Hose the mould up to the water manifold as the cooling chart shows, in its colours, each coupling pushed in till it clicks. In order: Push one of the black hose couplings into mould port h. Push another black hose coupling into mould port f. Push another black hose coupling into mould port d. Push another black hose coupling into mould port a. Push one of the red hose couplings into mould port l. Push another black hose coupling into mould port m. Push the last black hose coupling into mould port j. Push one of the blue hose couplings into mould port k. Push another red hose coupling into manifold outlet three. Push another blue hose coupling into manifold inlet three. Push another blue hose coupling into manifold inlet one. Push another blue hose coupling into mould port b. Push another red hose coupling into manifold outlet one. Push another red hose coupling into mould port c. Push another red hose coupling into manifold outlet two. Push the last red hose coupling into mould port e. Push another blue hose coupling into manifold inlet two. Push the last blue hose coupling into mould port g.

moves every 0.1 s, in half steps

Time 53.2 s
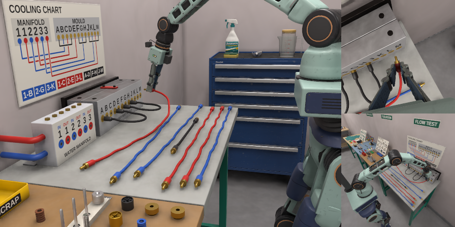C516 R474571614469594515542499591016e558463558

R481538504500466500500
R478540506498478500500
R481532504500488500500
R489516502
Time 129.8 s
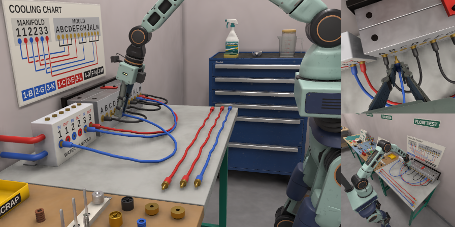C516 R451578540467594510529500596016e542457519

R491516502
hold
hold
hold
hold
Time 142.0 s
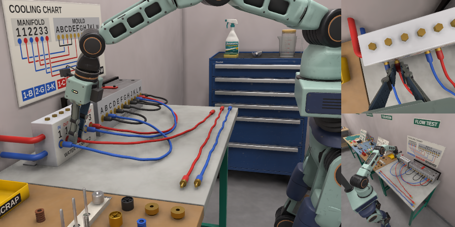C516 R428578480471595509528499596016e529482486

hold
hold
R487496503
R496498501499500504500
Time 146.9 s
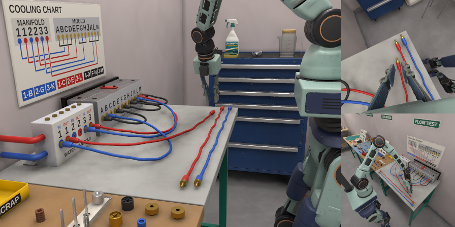C516 R539580588515594531590500456023e549447515

R497550504500496500500
R500548502
R500542502
R500532500
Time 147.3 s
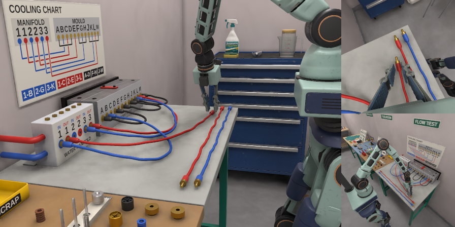C516 R539590589515594531590500457023e544453519

R498522500
R500512500
hold
hold
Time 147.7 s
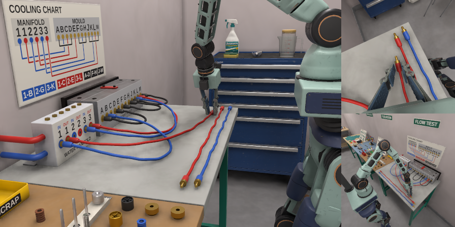C516 R538592589514594531591500457023e543455520

R500502500
R500500500500500498490
R500500500500500498490
R500500500500500500479
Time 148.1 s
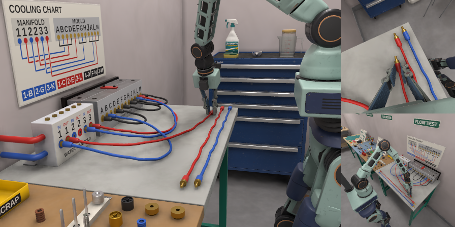C516 R538592589515594531591500457016e543455519

hold
hold
R500500500
R500498500
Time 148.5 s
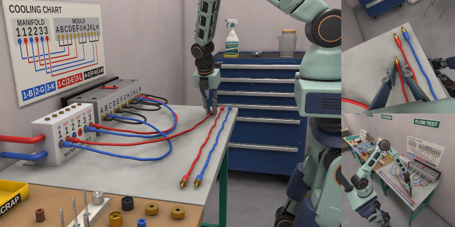C516 R538592589515594531591500457016e543455520

R500484500500496500500
R500466500500492500500
R496444499500486500500
R489430494500478500500
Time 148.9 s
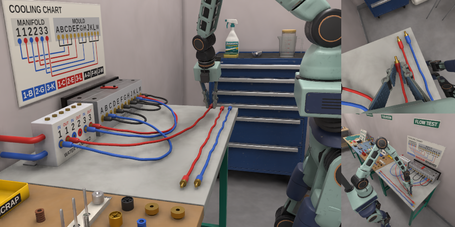C516 R538583589511594533594501465016e548449518

R461428480500466498500e550446475
R435436466498456498500e542456474
R411454457500448498500e528472473
R400472451500446500500e516486481
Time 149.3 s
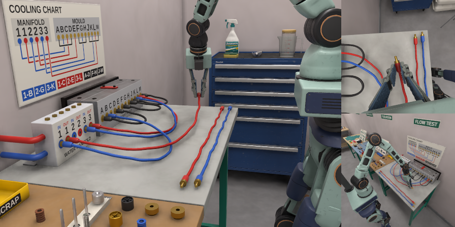C516 R522571581501594535600499500016e557439512

R396484450500446500500
R394490448498444500500
R397498446498446502500
R399502447498446502500
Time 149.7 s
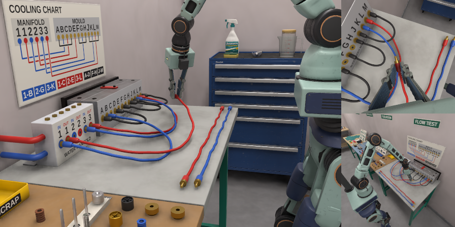C516 R499569569487594532591499541016e556440510

R398504449500446502500
R397504446500444502500
R399504447498444502500
R398502449498446502500
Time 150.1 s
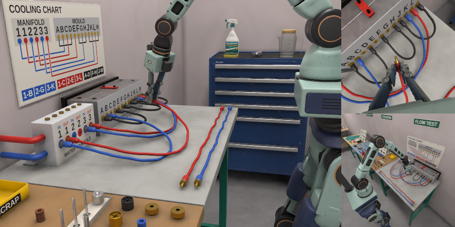C516 R477570557475594524566499575016e553443515

R400504451498448502500
R404510452498448502500
R419524467500456502500
R438538485500468502500
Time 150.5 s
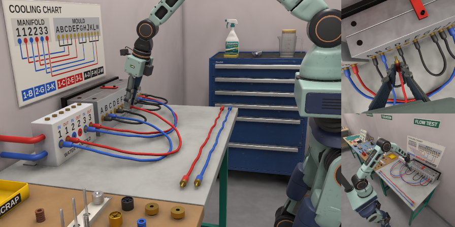C516 R457573549469594513536499593016e546452523

R458540496498478502500
R477532503498488502500
R491518504500496502500
hold
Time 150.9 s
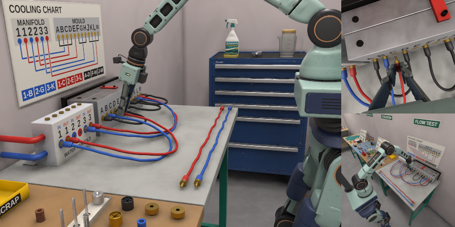C516 R452579549467594510528500596016e542459528

R502500500
hold
hold
hold
R496500501
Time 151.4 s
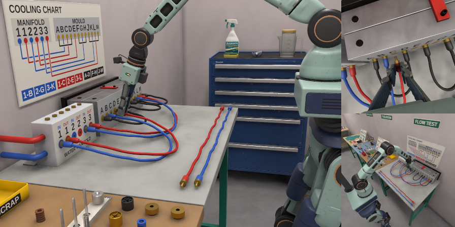C516 R452579549467594510528500596016e542459528

R491500502500500502500
R489500502
R489500502
R487500503
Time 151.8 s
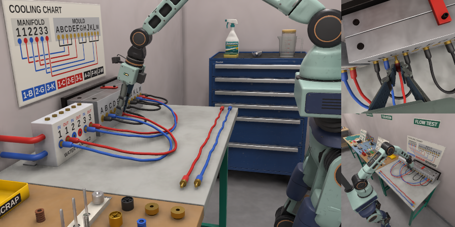C516 R450579550466594510528500596016e542461528

R487500503
R491500504
hold
hold
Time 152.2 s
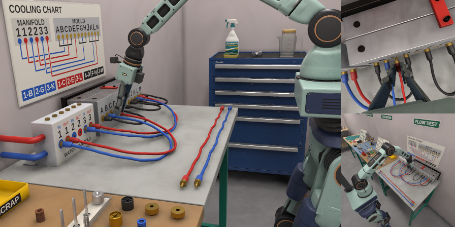C516 R449579550466594510528500596016e541462528

R485498505
R476496507502500502500
R472496509
R472494509
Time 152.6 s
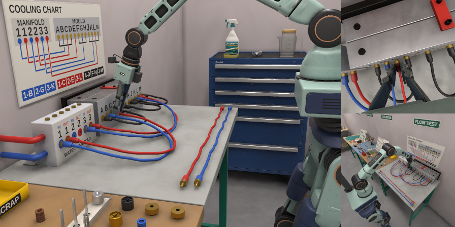C516 R447579550468594510528500596016e540464528

R472494509503500507500
R476496507
R487496503
R496498501501502504500
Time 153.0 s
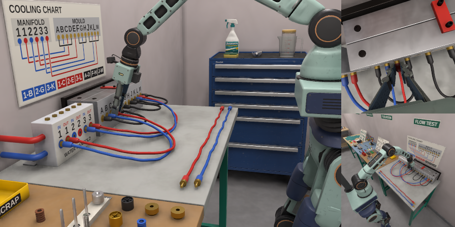C516 R446579550467594510528500596016e540464528

R500500500500500502500
R504500499
R504500499
R504500499
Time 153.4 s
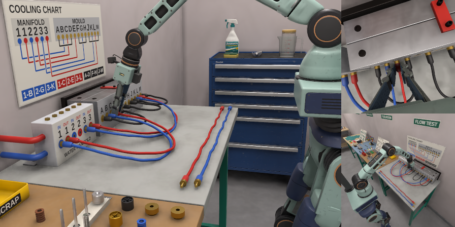C516 R446579550466593510528500596016e540463528

hold
hold
R504500499500502498510
R504500499500502498507
R504500499500500500500
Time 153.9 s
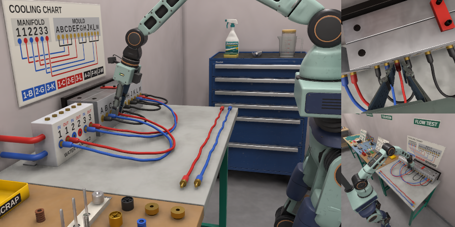C516 R447579550466594510529500596023e540463528

hold
R500492500500498500500
R502478498500496500500
R510462490500490500500
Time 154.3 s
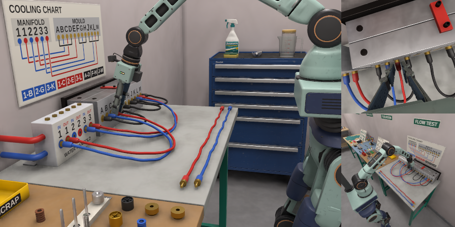C516 R447577550466594510527500596023e541461528

R521452476500482500500
R533456450500474500500
R545474419498464498500
R553492399498458498500
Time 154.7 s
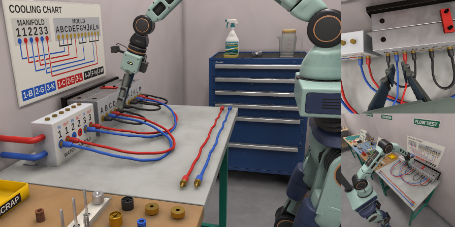C516 R454568539465594503508500600023e549452528

R555498389498454500500
R557500389498454498500
R557500389498456498500
R558502385498454498500
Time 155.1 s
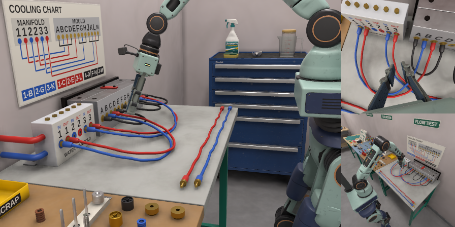C516 R467568514466594491473500596023e555444527

R558500387500454498500
R557500389498456500500
R558502385498454500500
R558502387498454498500
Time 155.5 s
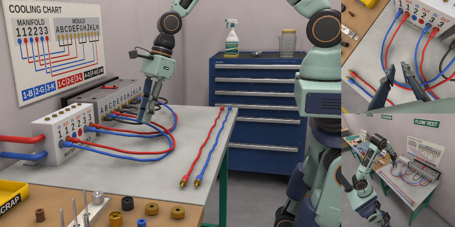C516 R480568489471594481442499581023e558441524

R558500387498454498500
R558502387498454498500
R559506390498456500500
R557514391498456500500
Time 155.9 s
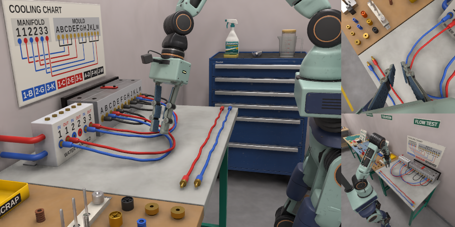C516 R493569465480594472418500557023e557441519

R556524395500458498500
R549530408500462498500
R540530422498468500500
R530522441498476500500
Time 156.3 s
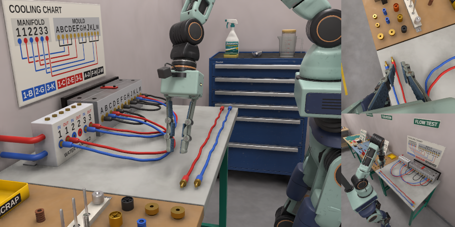C516 R504575444490594468405500531023e550445512

R523516458500484500500
R513510476500490500500
R506504491
hold
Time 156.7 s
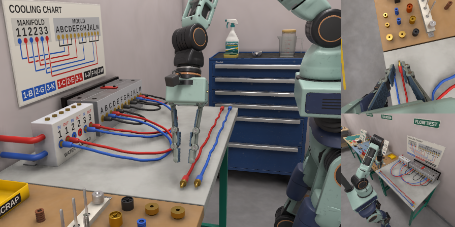C516 R507577438492594467402500522023e548447508

hold
hold
hold
R501510504500502500500
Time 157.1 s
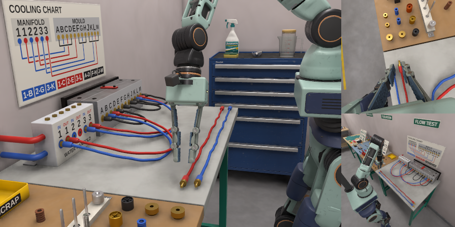C516 R507577438492594467403500523023e548447509

R500524508500504500500
R502538513500506500500
R503546515500508500500
R502546511
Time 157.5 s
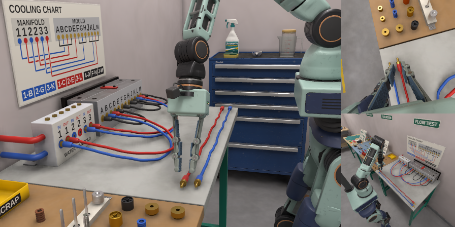C516 R507586441491594467404500527023e545450507

R501540506500504500500
R501532504
R502524502
R500512502
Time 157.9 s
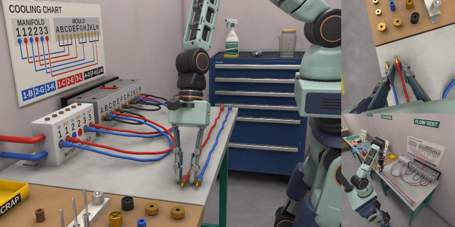C516 R507592441491594467404500528023e542454505

hold
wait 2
R500502500500500500490
R500500500500500500490
R500500500500500500490
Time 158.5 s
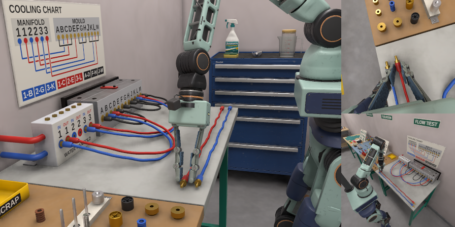C516 R507592441490594467404500529017e542454504

R500500500500500500483
hold
hold
R500498500
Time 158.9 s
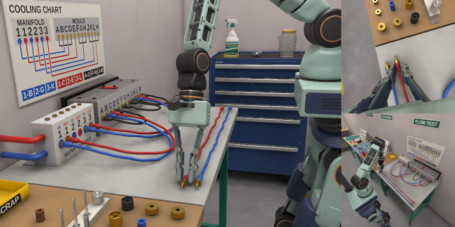C516 R507592441490594467404500529016e542454504

R500486500500502500500
R500470500500506500500
R498450502500512500500
R493434507500518500500
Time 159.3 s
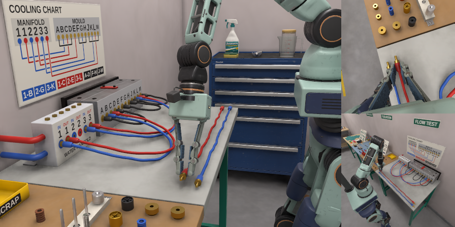C516 R507586442488594468406500533016e546449505

R471428523500528498500
R449434539500540498500
R430450553500546500500
R419468565500550500500
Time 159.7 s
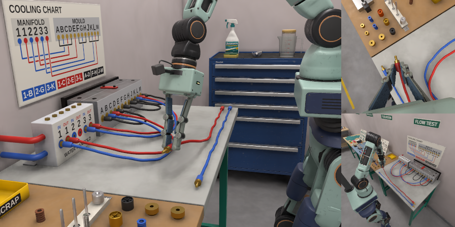C516 R499573448482594471416500554016e555441507

R415482568502552500500
R415492568502552500500e493504486
R415496568502552500500e487510485
R416502571502552500500e482516478
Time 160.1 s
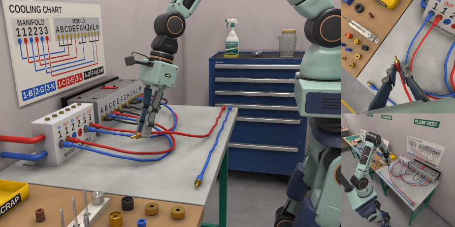C516 R478569465472594482448501585016e553442505

R417504569502550502500
R415504568502552502500
R415502568502552502500
R417504567502550500500
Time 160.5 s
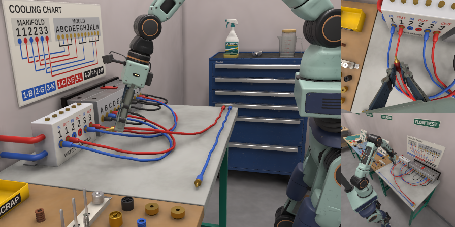C516 R460570480467594494485501599016e547448500

R419506565504550501500
R422512562504548503500
R434524546502538502500
R449538530502528502500
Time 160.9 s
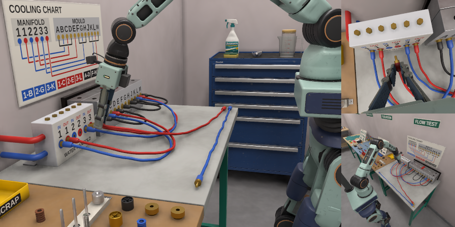C516 R443572493468594506519500598016e539459496

R466538518502518502500
R480530506500508502500
R491516502500504502500
hold
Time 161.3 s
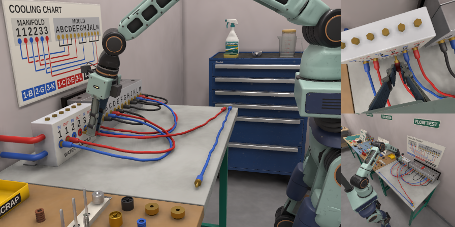C516 R438579496468594509528500596016e534467494

hold
hold
hold
R496500499
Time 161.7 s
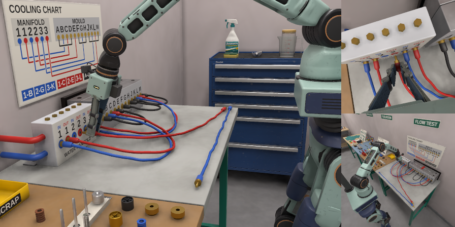C516 R438579495467594510528500596016e534467494

R494498501
R491500502
R487500503
R487500503
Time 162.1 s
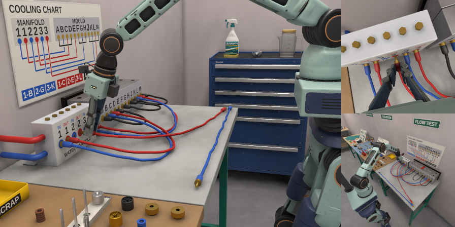C516 R435579496468594509528500596016e533468494

R487500502
R492500500
R494500501
hold
hold
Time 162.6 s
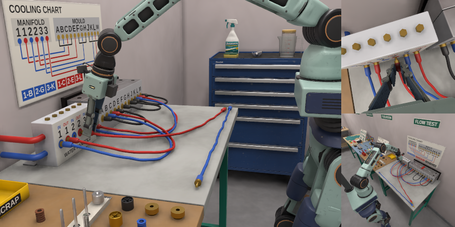C516 R435579496468594509528500596016e533470495

R485498503
R476496505
R472496507501500504500
R472494507
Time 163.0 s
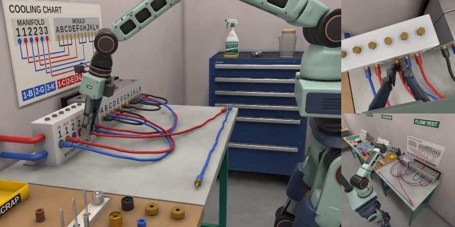C516 R433579497469595510528499596016e531472495

R472494507
hold
R489496502
R496498499499500504500
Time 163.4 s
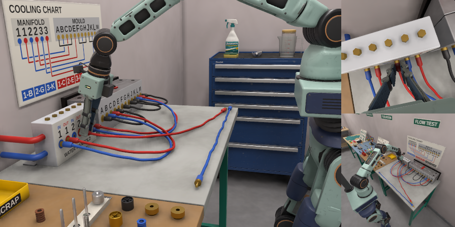C516 R432579497468594510528500596016e531473495

R502500498
R505500497
R505500497
R505500497
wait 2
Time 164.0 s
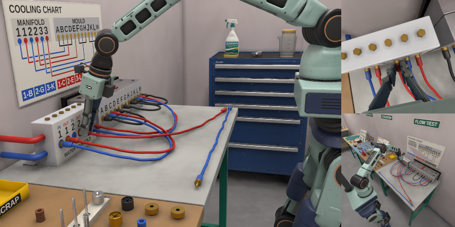C516 R432579497467594509528500596016e532471495

R505500497500500498510
R507500497500500498508
hold
hold
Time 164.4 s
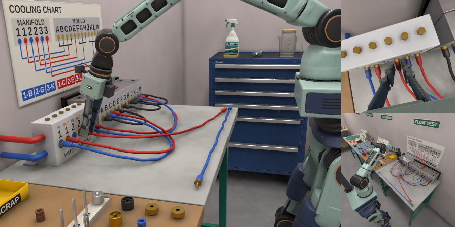C516 R433579496468594510528500596024e532471495

R500492500
R502478498500504500500
R515462505500510500500
R531450517500518500500
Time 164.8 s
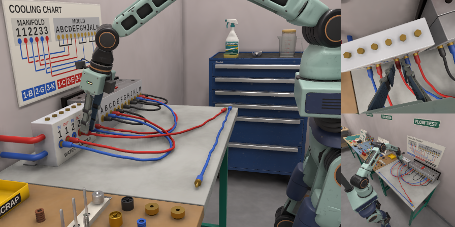C516 R434574497468594511532500595024e534468494

R551454539500526500500
R573474562500534500500
R588492577500540500500
R595498585500540498500
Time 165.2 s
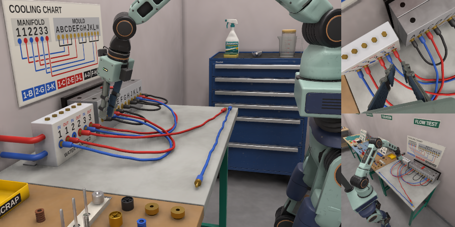C516 R449568509471594518554501584024e542454493

R597500587500540498500
R595500587502542498500
R595500585502542498500
R597500585500542498500
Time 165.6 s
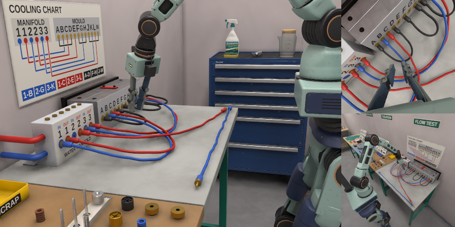C516 R471568528478594526577501563024e550445493

R599500587500540498500
R597500585500540498500
R595500585502542498500
R595500585502542498500
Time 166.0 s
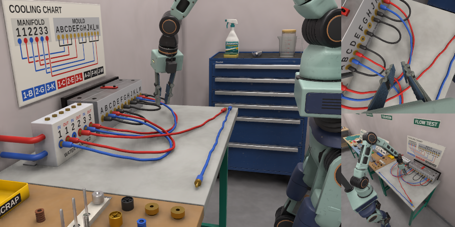C516 R493568547487594531593501536024e556440496

R597500585500540498500
R597500585500540498500
R599500587500542498500
R595500585502540498500
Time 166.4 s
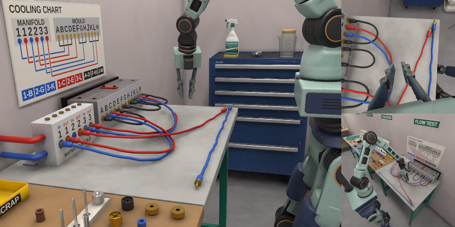C516 R514568566498594533600500505024e558438502

R597504585502540498500
R595510583500540498500e498504549
R593518582500540500500
R592524580500538500500
